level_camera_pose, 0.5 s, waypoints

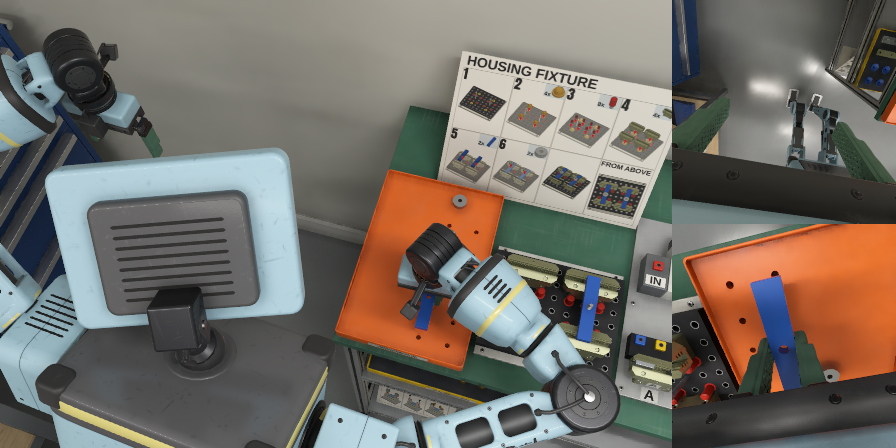R 78 1206 448, 0 100 0, -96 0 28, 24. L -439 933 644, 0 100 0, 94 0 -35, 110. Base. Camera 1294, -7 89 45, 100 8 0
R520802362500600500404500528024 L390733411500600500594500465110 B500500500

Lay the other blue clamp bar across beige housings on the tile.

R561789363500600500405500531000
